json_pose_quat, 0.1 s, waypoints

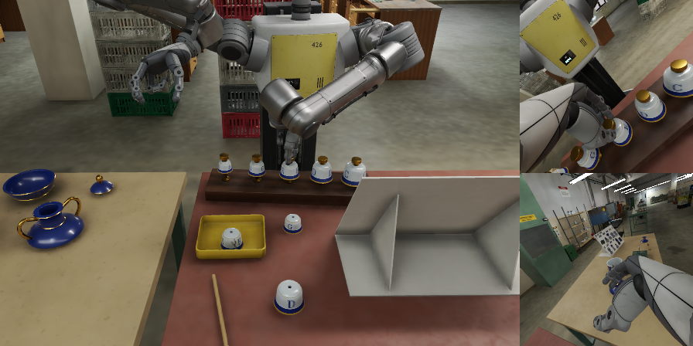R 515 -428 1182, 76 -5 -65, -6 -100 0, 63, tips 12 11 134, 26 90 135, 7 91 135, -11 44 71. L 481 -109 979, -1 -2 -100, 95 -31 0, 17, tips 16 -33 134, 26 -66 136, 7 -66 135, -11 -44 65. Base. Camera 1397 -293 1505, -84 9 -53, 12 99 -1
{"right": {"position": [0.515, -0.428, 1.182], "rotation": [0.013, 0.907, -0.029, 0.419], "gripper": 0.063, "thumb": [0.012, 0.011, 0.134], "index": [0.026, 0.090, 0.135], "middle": [0.007, 0.091, 0.135], "ring": [-0.011, 0.044, 0.071]}, "left": {"position": [0.481, -0.109, 0.979], "rotation": [0.005, 0.808, 0.589, -0.009], "gripper": 0.017, "thumb": [0.016, -0.033, 0.134], "index": [0.026, -0.066, 0.136], "middle": [0.007, -0.066, 0.135], "ring": [-0.011, -0.044, 0.065]}, "base": [0.000, 0.000, 0.000]}

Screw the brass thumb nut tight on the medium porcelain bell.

{"right": {"rotation": [0.013, 0.907, -0.028, 0.420], "middle": [0.007, 0.091, 0.136]}, "left": {"rotation": [-0.001, 0.925, 0.381, -0.002], "gripper": 0.002, "thumb": [0.019, -0.060, 0.124], "index": [0.023, -0.050, 0.130], "middle": [0.006, -0.054, 0.129], "ring": [-0.011, -0.045, 0.062]}}
